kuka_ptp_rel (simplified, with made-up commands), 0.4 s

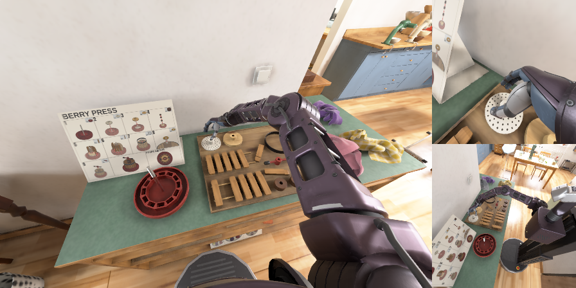R joints 96 18 -148 52 -158 -31 -45, 646 -81 892, -19 50 -85, 94 33 -1, 50, tips 13 8 105, 20 70 105, 5 70 105, -8 34 55, -18 33 50. Torso joints 662. Base. Camera 130 -17 1382, 67 -13 -74, -19 -98 0

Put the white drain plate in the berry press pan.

PTP_REL {A1 -3.88, A2 -1.99, A3 0.09, A4 -8.97, A5 -1.60, A6 -3.50, A7 2.08}
GRIP(50.2)
